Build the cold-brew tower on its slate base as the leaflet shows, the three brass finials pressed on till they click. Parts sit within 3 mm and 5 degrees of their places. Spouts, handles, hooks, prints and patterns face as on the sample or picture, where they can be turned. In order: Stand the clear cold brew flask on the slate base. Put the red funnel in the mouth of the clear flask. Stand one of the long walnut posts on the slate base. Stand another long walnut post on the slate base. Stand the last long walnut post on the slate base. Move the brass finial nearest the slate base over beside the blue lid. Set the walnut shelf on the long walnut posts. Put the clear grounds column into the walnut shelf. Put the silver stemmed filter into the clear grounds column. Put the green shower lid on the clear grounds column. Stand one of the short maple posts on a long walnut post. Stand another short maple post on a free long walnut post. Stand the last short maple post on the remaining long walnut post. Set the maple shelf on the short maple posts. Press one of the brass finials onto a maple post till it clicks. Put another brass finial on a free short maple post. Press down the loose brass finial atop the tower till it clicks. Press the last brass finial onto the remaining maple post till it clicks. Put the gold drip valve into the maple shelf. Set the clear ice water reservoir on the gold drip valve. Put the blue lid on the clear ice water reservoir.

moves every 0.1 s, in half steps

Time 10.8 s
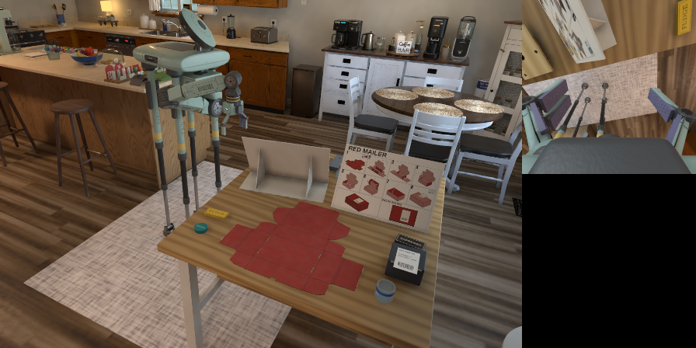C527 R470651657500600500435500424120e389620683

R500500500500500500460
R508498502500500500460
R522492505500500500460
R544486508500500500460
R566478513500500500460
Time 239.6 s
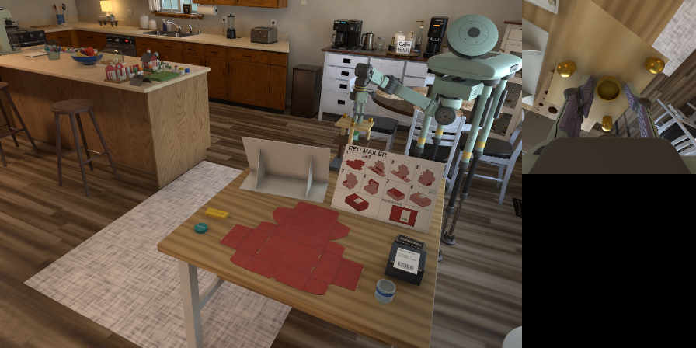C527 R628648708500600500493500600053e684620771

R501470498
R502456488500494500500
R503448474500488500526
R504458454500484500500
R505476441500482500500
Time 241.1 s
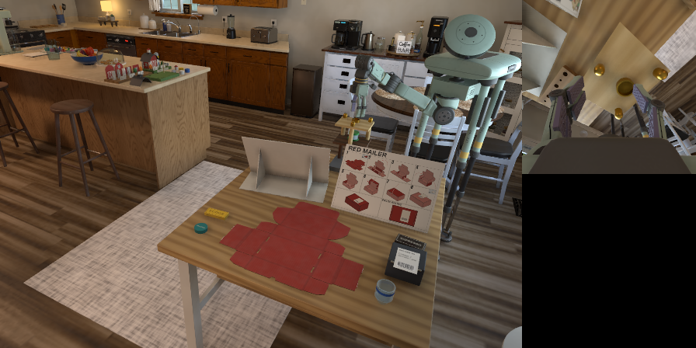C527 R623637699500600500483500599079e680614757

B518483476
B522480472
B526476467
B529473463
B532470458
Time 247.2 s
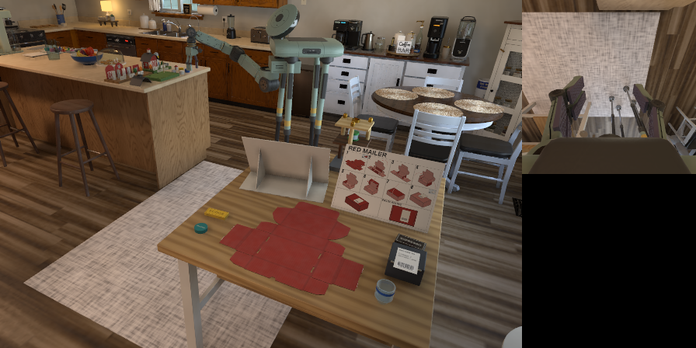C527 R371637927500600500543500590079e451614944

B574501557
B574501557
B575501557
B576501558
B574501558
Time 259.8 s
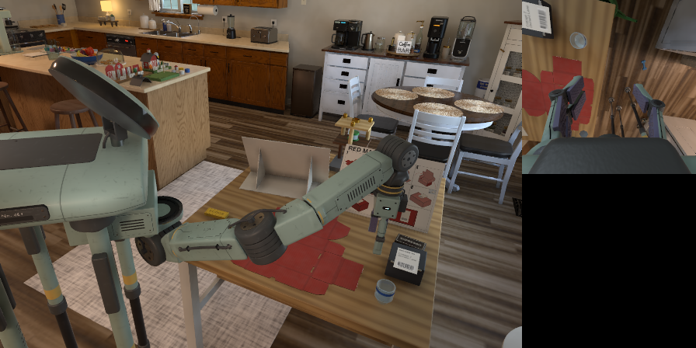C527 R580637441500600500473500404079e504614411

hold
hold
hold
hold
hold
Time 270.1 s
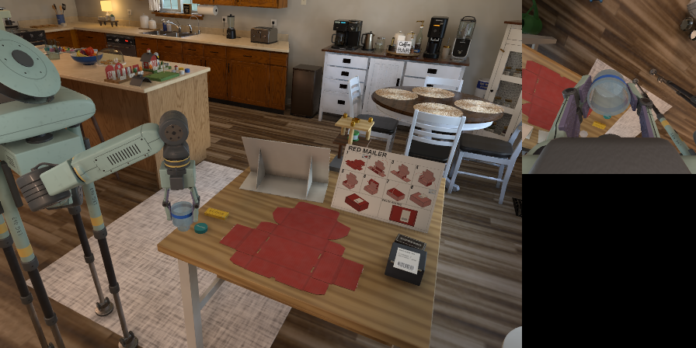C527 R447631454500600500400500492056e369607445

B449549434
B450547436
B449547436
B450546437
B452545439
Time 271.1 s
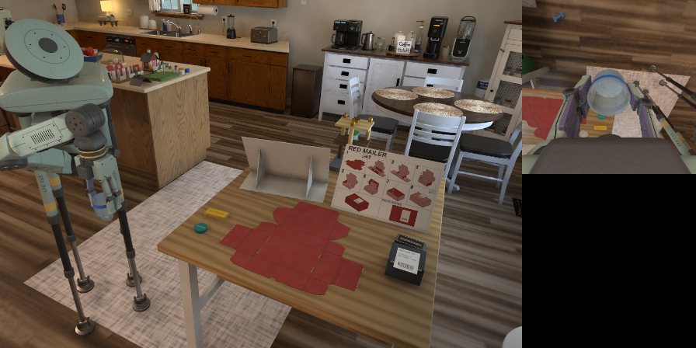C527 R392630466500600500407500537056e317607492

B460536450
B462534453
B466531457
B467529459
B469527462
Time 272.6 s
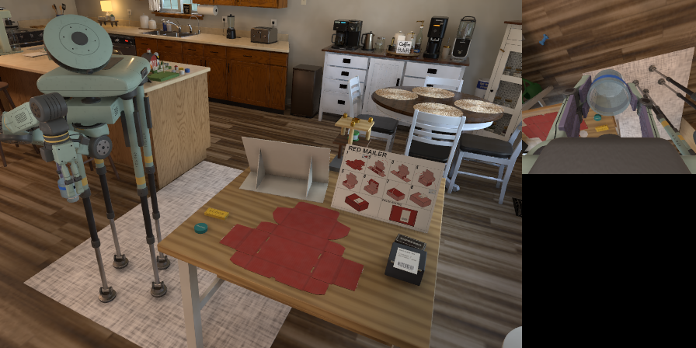C527 R359630488500600500423500564056e295607539

hold
hold
hold
hold
B498501499
B494502497
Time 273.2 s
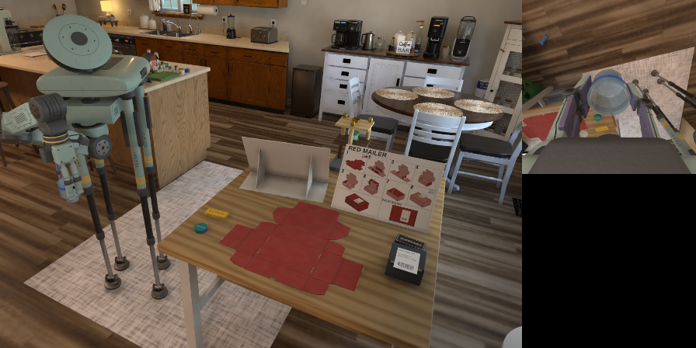C527 R359631487500600500423500564056e295607539

B490503495
B487504493
B483505492
B480506490
B477508488
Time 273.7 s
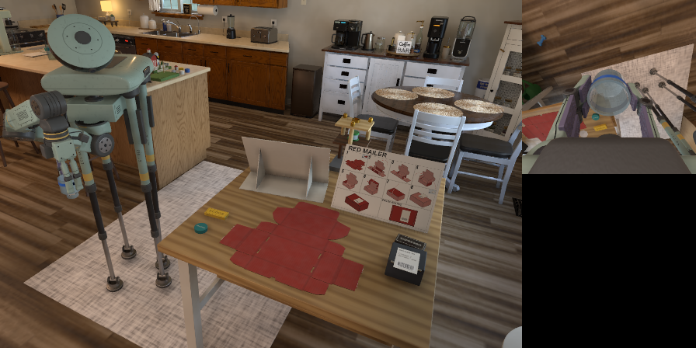C527 R355631494500600500425500566056e293607548

B473509486
B470510485
B467511484
B464512482
B461513480
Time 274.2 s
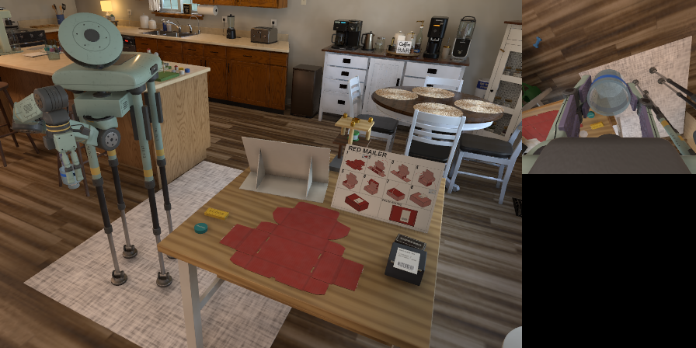C527 R349631510500600500429500571056e290607567

B458514478
B454515477
B452516476
B449517475
B447518473
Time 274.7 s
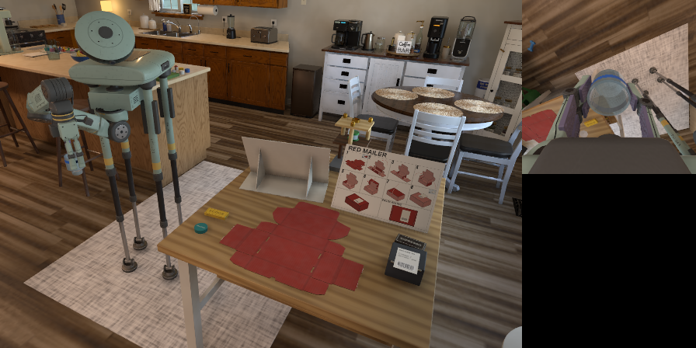C527 R342631533500600500436500577056e288607595

B445519472
B443520471
B440521470
B438521468
B437522468
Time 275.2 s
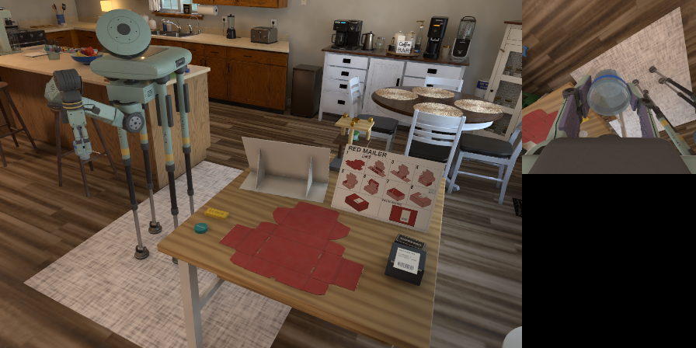C527 R336630564500600500445500583056e289607631

B435522467
B433523466
B433523466
B433524466
B431525465
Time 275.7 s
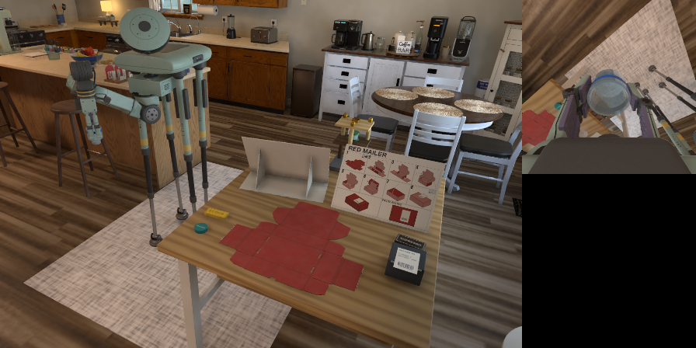C527 R333631599500600500456500590056e296607672

B430524465
B430524464
B429525463
B429525464
B429525464
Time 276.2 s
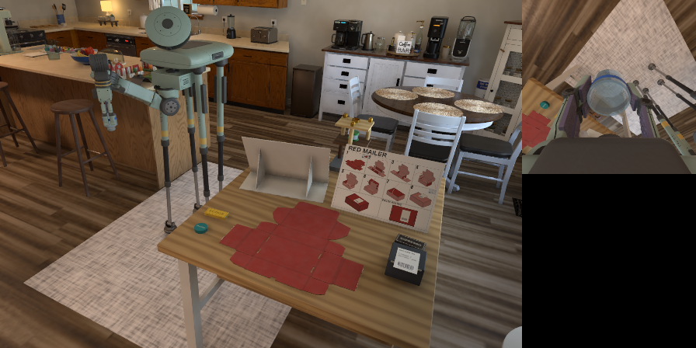C527 R335630637500600500469500595056e308607715

B428525464
B428525463
B430524465
B429525464
B432524465
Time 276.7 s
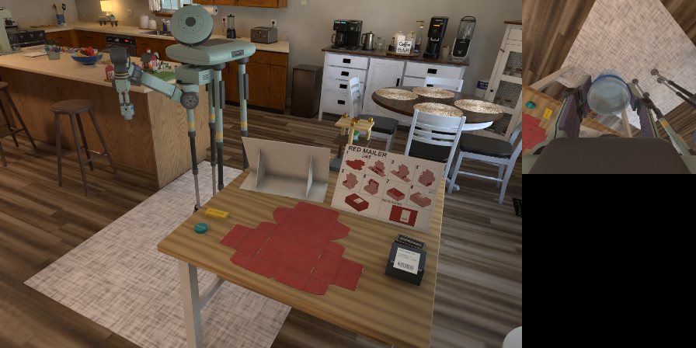C527 R342631675500600500482500598056e326607755

B433523466
B434522467
B434523466
B435523467
B437522468
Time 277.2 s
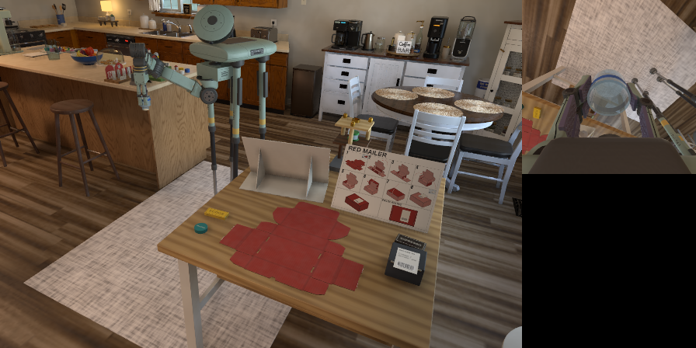C527 R354630708500600500495500600056e348607790

B439521469
B442520470
B443519471
B445519472
B447518474
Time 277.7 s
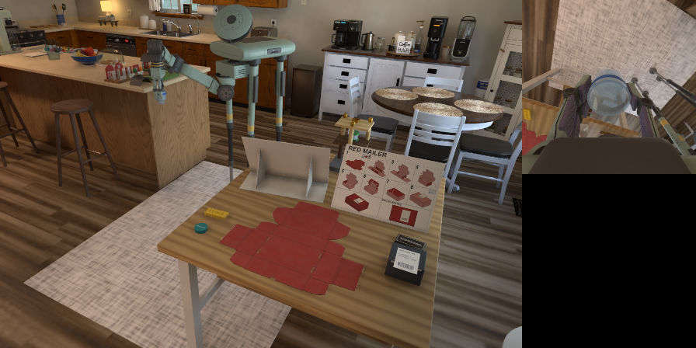C527 R367630736500600500507500600056e371607818

B450517475
B453515476
B457514478
B459514479
B462513481
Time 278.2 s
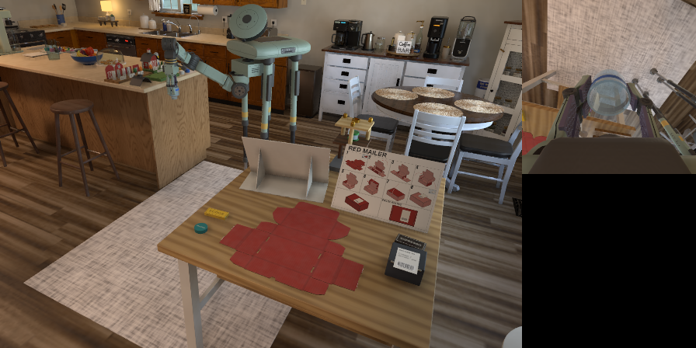C527 R380630757500600500515500599056e391607839

B465512482
B468511484
B471509485
B474508487
B478507489
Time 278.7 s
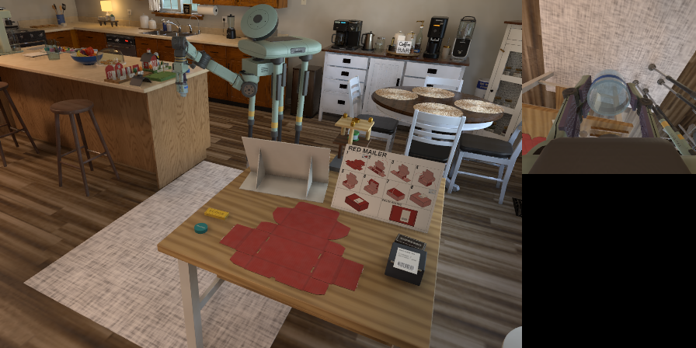C527 R390630771500600500521500598056e406607851

B481506491
B485505492
B488504494
B492503496
B495501498
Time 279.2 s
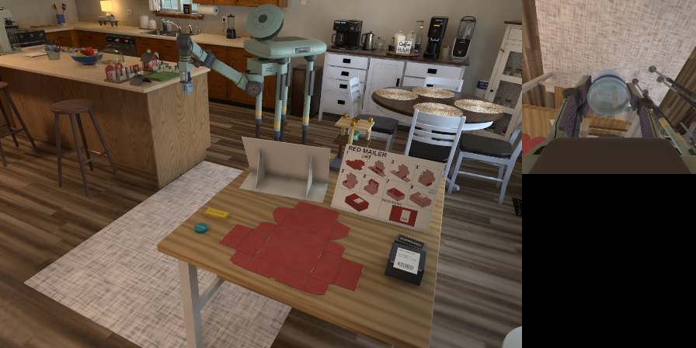C527 R394630777500600500524500597056e413607857

hold
hold
hold
hold
hold
hold
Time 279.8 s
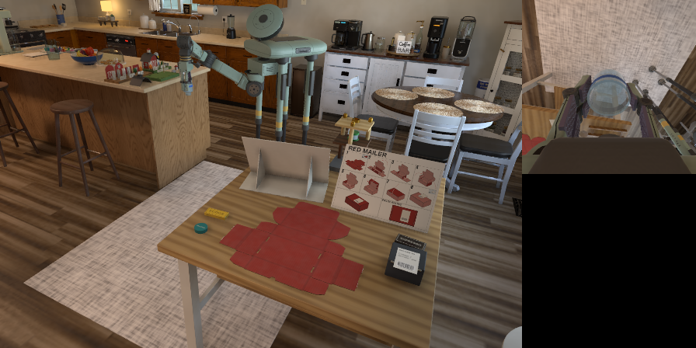C527 R395630777500600500524500597056e413607857

hold
B499501500
B497503499
B494506498
B492508497
B490510497
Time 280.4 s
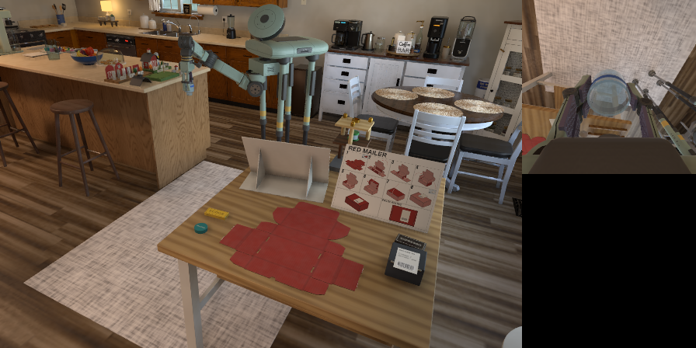C527 R397630777500600500525500597056e416607857

B489512496
B487513495
B485515495
B482518495
B481520494
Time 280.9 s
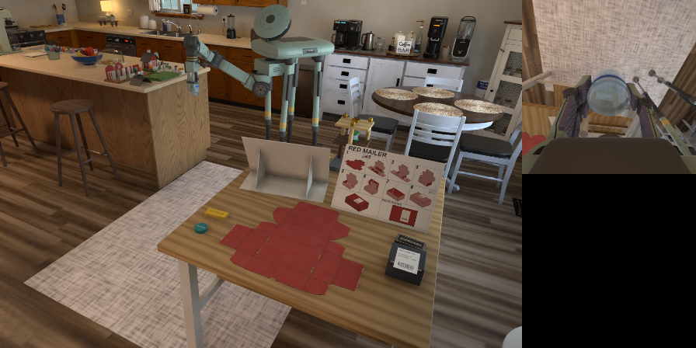C527 R405630777500600500526500596056e426607856

B479521493
B478522492
B476524492
B474527491
B472528490
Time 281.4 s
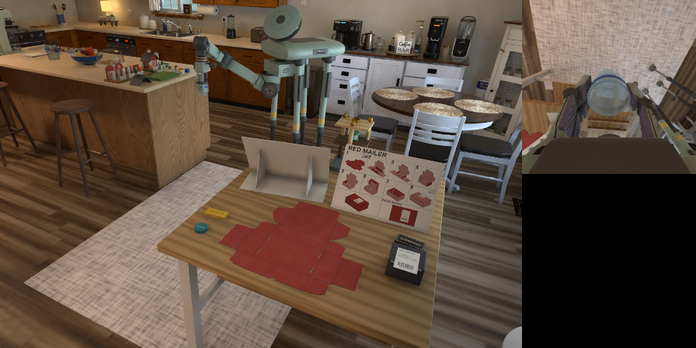C527 R419631776500600500529500596056e442607855

B471529490
B470531490
B468533489
B467535489
B465536488
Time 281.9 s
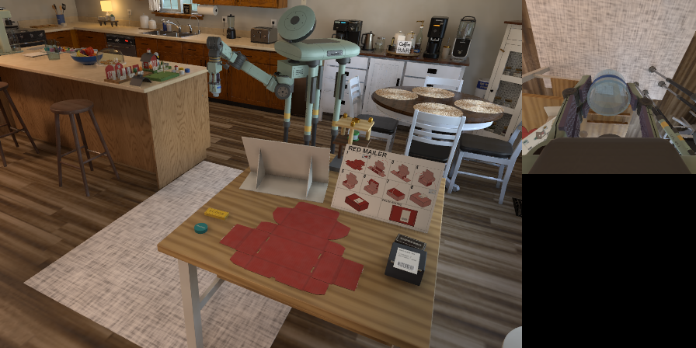C527 R438631775500600500533500594056e464607852

B464537488
B462538487
B461540487
B461540487
B460542486
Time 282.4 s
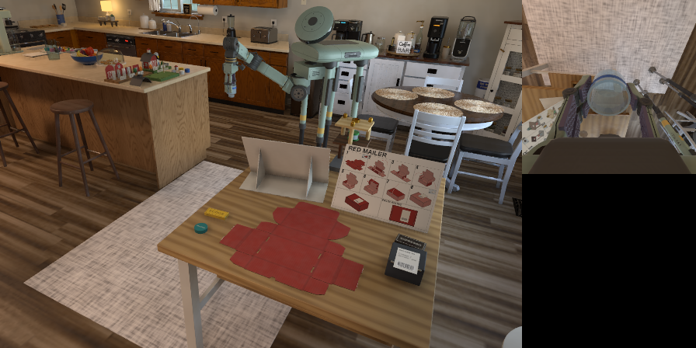C527 R461630772500600500538500593056e490607848

B459542486
B458543486
B457544486
B457544485
B456545485
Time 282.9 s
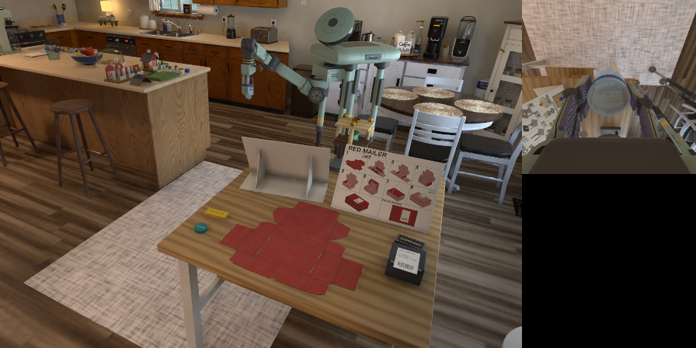C527 R486631767500600500543500590056e520607842

B456546485
B455547485
B455546485
B454547484
B455547484
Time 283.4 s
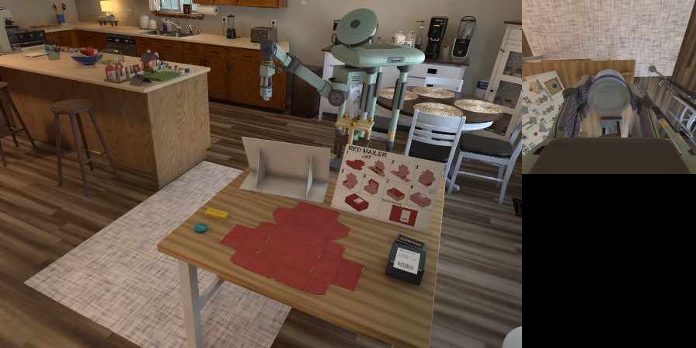C527 R513630761500600500548500588056e551607833

B455547485
B455547485
B454547484
B455546484
B454547484
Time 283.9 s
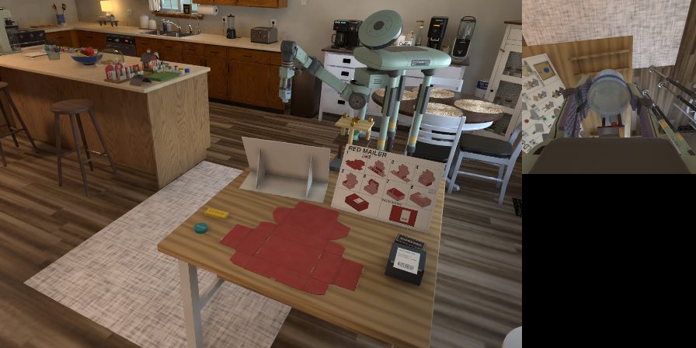C527 R539630753500600500553500585056e582607823

B455546485
B457545486
B457544486
B456545485
B458544485
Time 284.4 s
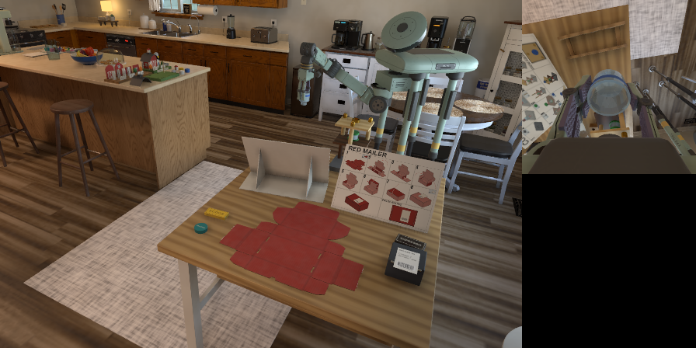C527 R565631743500600500558500582056e611607811

B459542486
B459542486
B460541487
B461540487
B462539487
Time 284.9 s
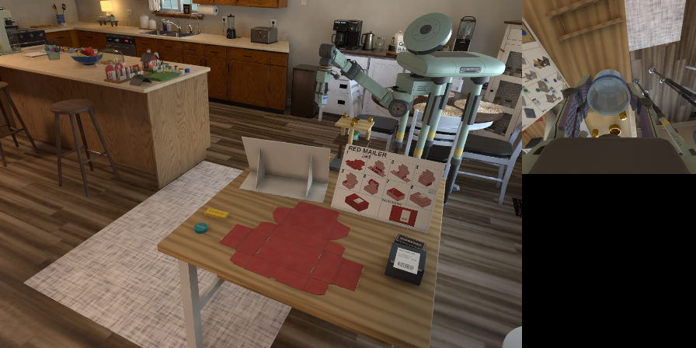C527 R587630733500600500562500579056e637607799

B464537487
B465535488
B465535488
B467534489
B469532490
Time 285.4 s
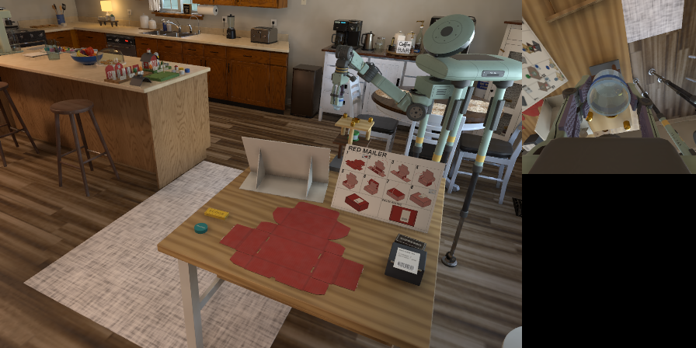C527 R607630724500600500565500576056e659607787

B471530490
B472529490
B473528491
B475526492
B477523492
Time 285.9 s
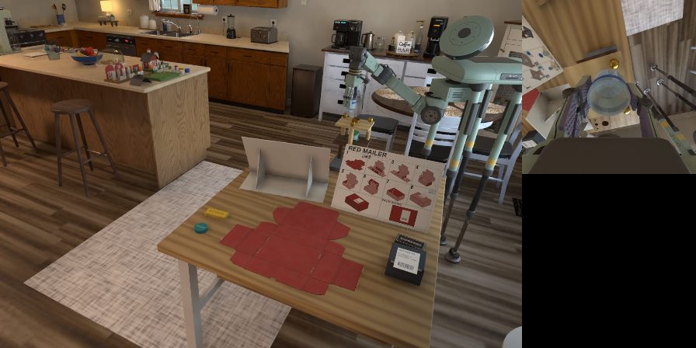C527 R622630716500600500568500573056e676607777

B479521493
B480520493
B482519494
B484516495
B486514495
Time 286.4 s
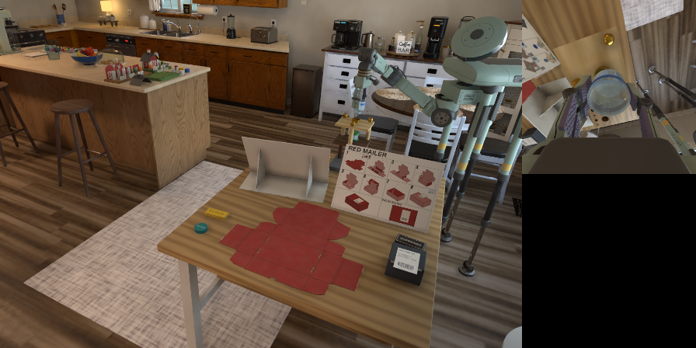C527 R631630710500600500570500572056e687607770

B487512496
B489511497
B491509497
B494507497
B496504498
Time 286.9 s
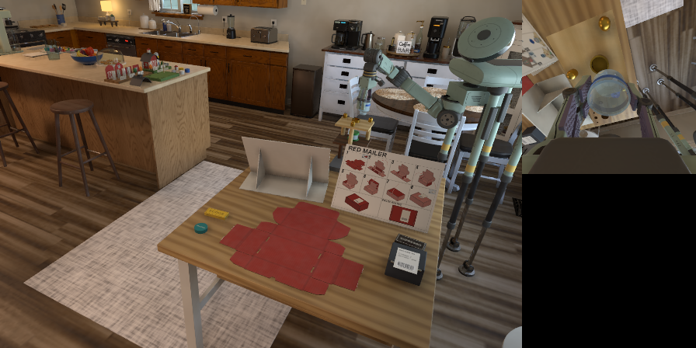C527 R636630707500600500571500571056e693607766

B498502499
hold
hold
R488494501500498500500
R474488502500496500500
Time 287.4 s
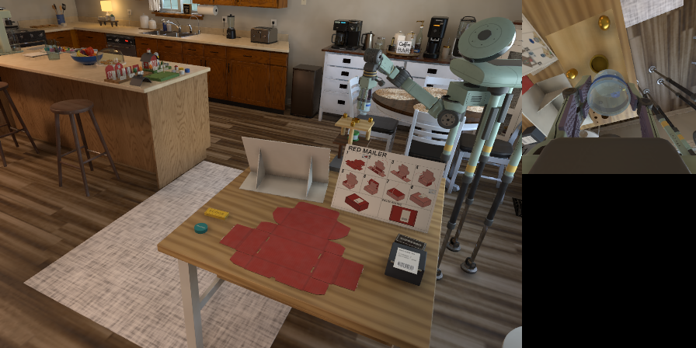C527 R636630707500600500571500571056e694607765

R465498502500494500500
R464514503500492500500
R476526503
R488530501
R497524501
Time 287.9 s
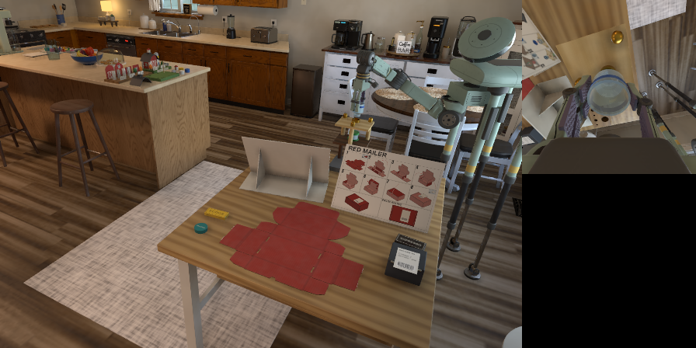C527 R629634707501600500567500574056e691610762

R500512500
hold
hold
R500500500
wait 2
R500502500
R498506499
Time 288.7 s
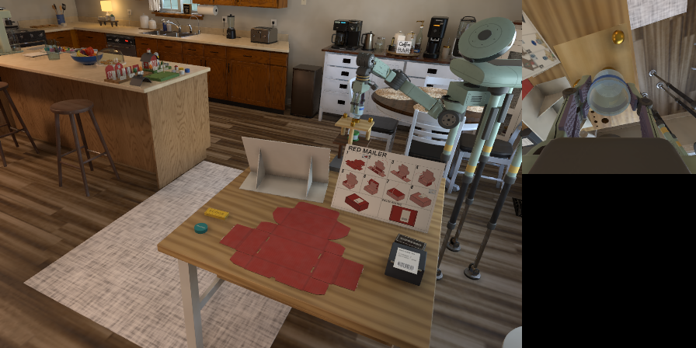C527 R629636707500600500567500574056e690611763

R497508501
R500508500
R500508500
R500510500
R500510500
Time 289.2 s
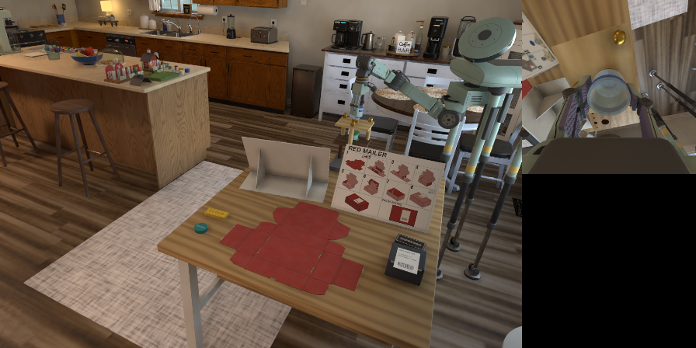C527 R628638707500600500567500574056e690612763

R500510500
R500512500
R499514502
R500516500
R498518499
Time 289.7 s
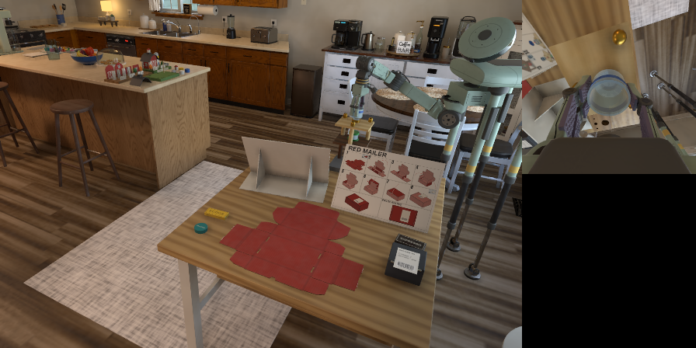C527 R629640707500600500567500574056e690612764

R498518499
R500518500
R500500500
hold
hold
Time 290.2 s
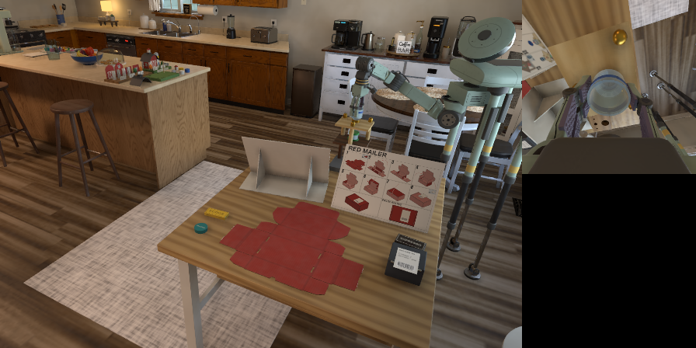C527 R629640707500600500567500574056e690613764

R500500500
hold
hold
R500502500500500500514
hold
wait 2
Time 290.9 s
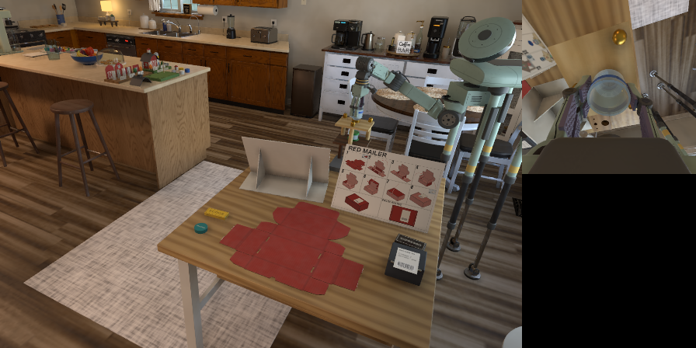C527 R628640707500600500567500574056e690613764

hold
hold
hold
hold
hold
hold
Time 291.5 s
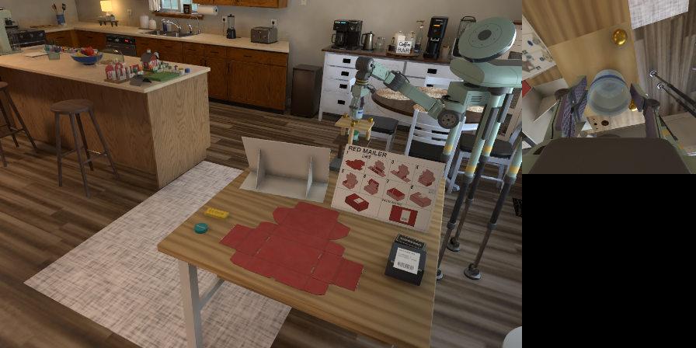C527 R628641707500600500567500574070e690613764

R500484500
R500468500
R501454498
R505446498500500500470
R522456489
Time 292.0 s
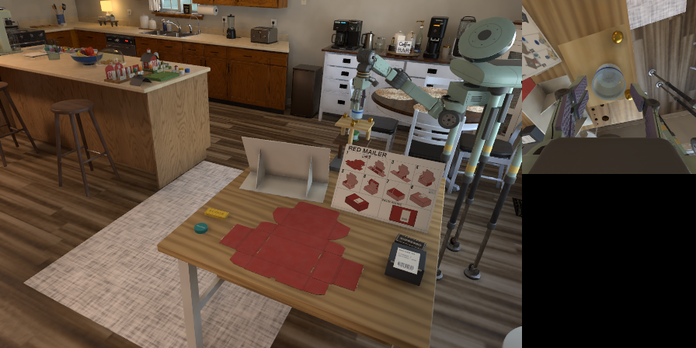C527 R629630707500600500567500574069e691609761

R543470475
R564486462
R579498454
R586516451
R582534453
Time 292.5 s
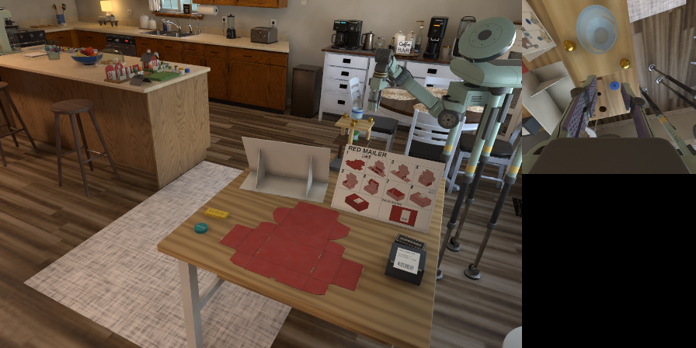C527 R649630695500600500567500574040e694605764

R577556455
R568568462
R562578465
R553584469
R549590472e492522511
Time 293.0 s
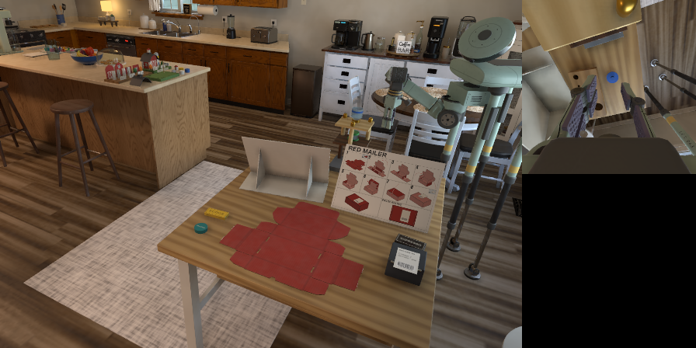C527 R666650686500600500567500574040e693610768

R546592473e487528507
R546594475e470558500
R541594474500498500500e468562496
R537596477e476548494
R536596481
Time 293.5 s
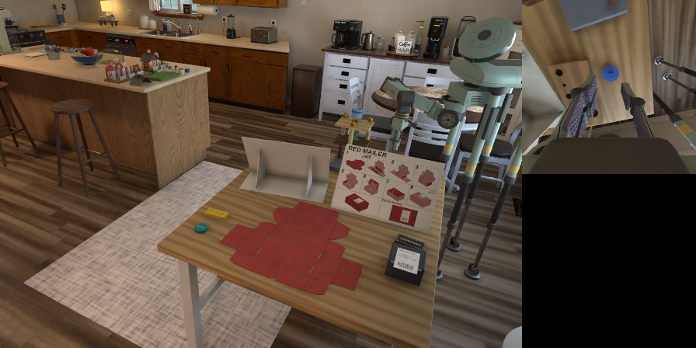C527 R677676679500600501567500574040e687622768

R532598483498500499500
R526600485
R519594490
R513586493
R506566497
